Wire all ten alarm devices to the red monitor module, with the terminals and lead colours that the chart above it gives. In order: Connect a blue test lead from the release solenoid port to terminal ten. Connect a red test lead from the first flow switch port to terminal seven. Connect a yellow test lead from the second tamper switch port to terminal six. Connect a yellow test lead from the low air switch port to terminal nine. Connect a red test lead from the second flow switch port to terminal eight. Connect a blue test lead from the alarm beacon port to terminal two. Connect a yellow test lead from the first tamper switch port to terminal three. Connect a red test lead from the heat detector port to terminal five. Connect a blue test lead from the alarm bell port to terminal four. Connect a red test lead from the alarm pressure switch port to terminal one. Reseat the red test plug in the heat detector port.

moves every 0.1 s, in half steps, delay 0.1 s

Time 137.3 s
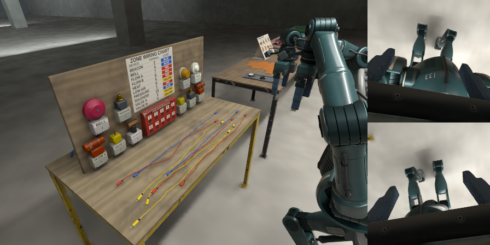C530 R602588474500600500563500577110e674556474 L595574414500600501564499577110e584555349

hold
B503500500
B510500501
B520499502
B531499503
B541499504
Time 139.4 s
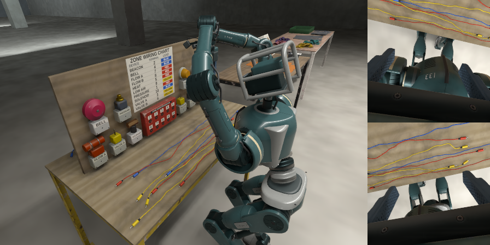C530 R521588532500600500558500581110e593556537 L518574472501600501559499581110e511555406

B510499501
hold
hold
hold
hold
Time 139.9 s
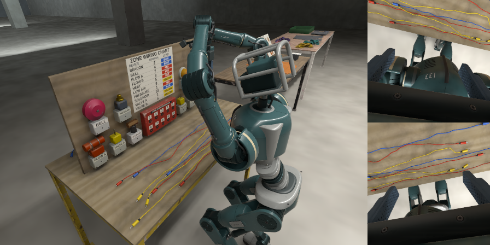C530 R520588533500600500558500581110e591556538 L517574473500600501559499581110e510555407

hold
R500496500 L500496500
R500488500e500488500 L500488500e500488500
R500480500e500476500 L500478500e500476500
R500470500e500466500 L500470500e500466498
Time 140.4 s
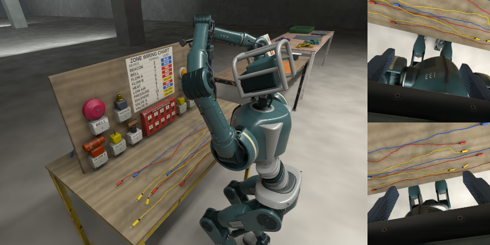C530 R520586533500600500558500581110e591553538 L516571474500600501559499581110e510553407

R500460500e500462500 L500460500e500462500
R500450500e498458498 L500450500e501456504
R500446500e498456498 L500446500e505454505
R500450500e498456498 L500452500e502456502
R500456500e500456500 L500458500e500456500
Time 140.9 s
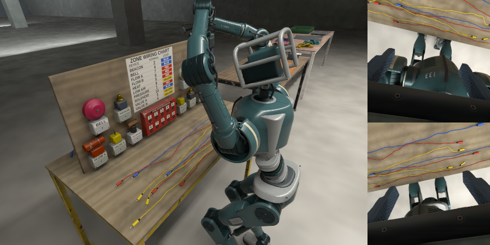C530 R520573533500600500558500581110e591543538 L516559474500600501559499581110e510542408

R500460500e500456500 L500460500e498458500
R500458500e500458500 L500456500e502456500
R500456500e500458500 L500456500e504456499
R500458500e500458500 L500458500e500458500
R500460500e500458500 L500460500e494460501
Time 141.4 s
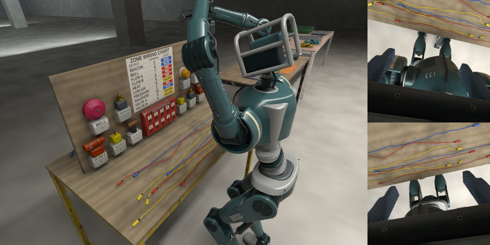C530 R520562533500600500558500581110e591532538 L517548474500600501559499581110e511530408

R500458500e500458500 L500458500e498458500
R500456500e500456500 L500456500e504454499
R500458500e500456500 L502458500e498456500
R500458500e500456500 L500458500e496458501
R500458500e500456500 L498458500e498458500
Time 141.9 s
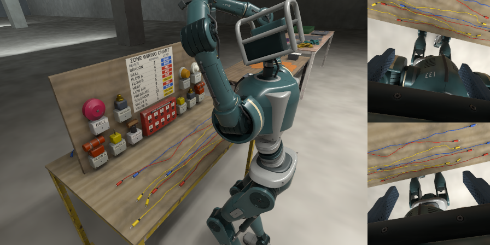C530 R520551533500600500558500581110e591520538 L517537474500600501559499581110e510519408

R500456500e500458500 L500456500e500456500
R500456500e500458500 L502456500e502456500
R500456500e498458500 L500456500e502456500
R500458500e500458500 L500458500e500456500
R500460500e500458500 L500460500e498458500
